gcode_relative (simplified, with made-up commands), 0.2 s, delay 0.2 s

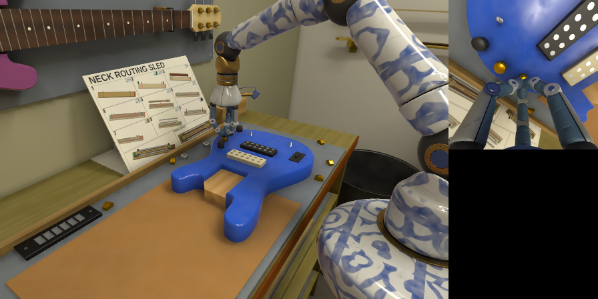R 599 -149 92, 1 0 -100, -28 96 0, 0, tips 0 -8 146, 5 3 145, -7 3 146. Base. Camera 139 558 459, 49 -75 -45, -83 -56 3

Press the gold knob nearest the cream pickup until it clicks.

G91 G1 X1.8 Y-6.3 Z13.3
